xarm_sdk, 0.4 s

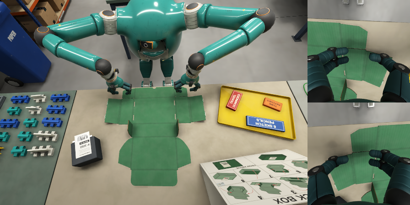R 418 -181 50, 0 10 -99, 0 99 10, 44, tips 0 -31 130, 12 30 131, -12 30 131. L 417 185 52, 0 -10 -99, 0 99 -10, 44, tips 0 31 130, 12 -30 131, -12 -30 131. Base. Camera 863 71 785, -45 -8 -89, -1 100 -9
right.set_servo_cartesian([417.9, -181.0, 49.7, 174.0, -0.1, -179.7])
right.set_gripper_position(296)
right.move_thumb(0.0, -31.2, 129.6)
right.move_index(11.5, 29.8, 130.8)
right.move_middle(-11.5, 29.8, 130.8)
left.set_servo_cartesian([417.3, 185.1, 52.2, -174.2, 0.2, 179.9])
left.set_gripper_position(295)
left.move_thumb(0.0, 31.1, 129.6)
left.move_index(11.5, -29.8, 130.6)
left.move_middle(-11.5, -29.8, 130.6)
base.move(0.0, 0.0, 0.0)

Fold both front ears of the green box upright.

right.set_servo_cartesian([400.6, -185.5, 30.7, 174.6, -0.4, -179.4])
right.set_gripper_position(298)
right.move_thumb(0.0, -31.3, 129.5)
right.move_index(11.5, 30.1, 130.9)
right.move_middle(-11.5, 30.1, 130.9)
left.set_servo_cartesian([400.8, 189.7, 33.2, -174.6, -0.1, 179.9])
left.set_gripper_position(297)
left.move_thumb(0.0, 31.6, 129.4)
left.move_index(11.5, -30.0, 130.7)
left.move_middle(-11.5, -30.0, 130.7)
base.move(0.0, -0.1, 0.0)
